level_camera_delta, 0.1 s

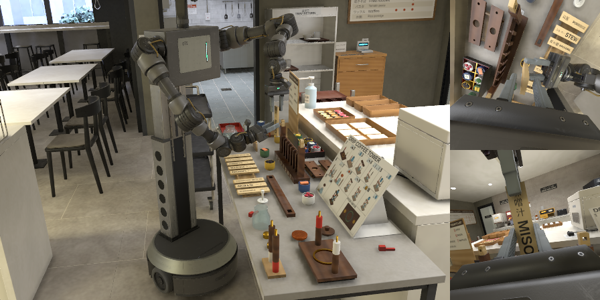R 228 595 1959, 90 -33 28, 30 0 -95, 35. L 234 516 1961, 0 100 1, -96 0 -29, 34. Base. Camera 855, -1 35 94, 100 3 0

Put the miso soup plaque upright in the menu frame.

R499499500500500500490 L499500501500500500500 B500500500
